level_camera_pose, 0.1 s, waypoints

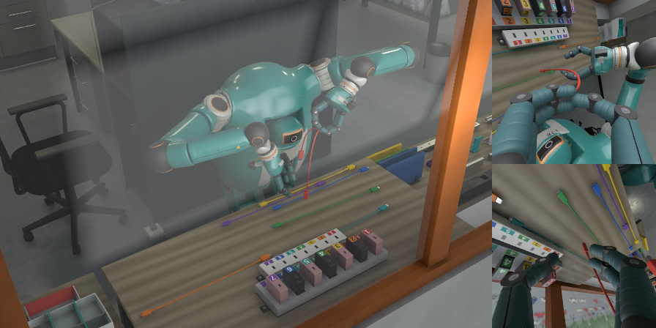R 94 1052 1449, 40 90 15, 13 -22 97, 46, tips 0 -32 145, 12 31 147, -12 31 147. L 189 902 1529, -60 71 -37, -74 -67 -9, 0, tips 0 5 128, 12 -5 130, -12 -5 130. Base. Camera 1233, -2 55 83, 100 4 0
R524763612540590515513478597046t500500500i500500500m500500500 L547726632440571463426433491000t500500500i500500500m500500500 B500500500

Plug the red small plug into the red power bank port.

R524763612540591515513478597046i500499500 Lt500490493i500510494m500510494 B541480500
